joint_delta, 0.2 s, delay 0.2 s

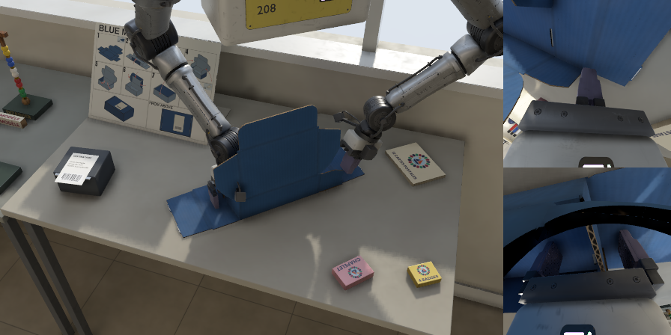R joints -49 4 -22 100 -18 -54 21, -13 -126 796, 1 -1 -100, 13 -99 1, 94. L joints 2 52 -98 106 -20 -29 117, 12 195 827, 5 -44 -90, -12 89 -44, 0. Torso joints 594. Base. Camera 896 -341 1778, -70 21 -69, 30 95 -2

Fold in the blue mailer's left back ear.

R506499500487504506500500 L510490563446492669510500 B500500500
